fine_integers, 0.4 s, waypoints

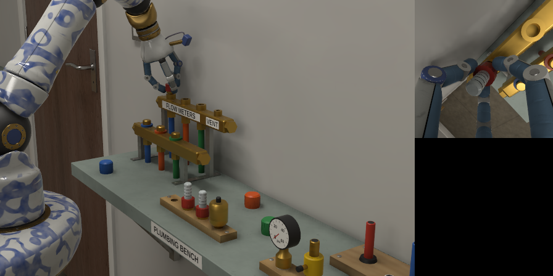R 673 54 201, 36 -16 -92, -90 18 -38, 26, tips 0 -18 148, 19 10 147, -20 12 147. Base. Camera -685 -931 541, 81 52 -28, 54 -84 0
67282,5374,20113,-18235,22653,-5251,2624,0,-1818,14755,1934,995,14720,-2028,1176,14658,0,0,0

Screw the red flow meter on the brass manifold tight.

67274,5415,20106,-7313,27029,-3602,894,0,-918,14255,504,517,14023,-842,463,14107,9,2,0
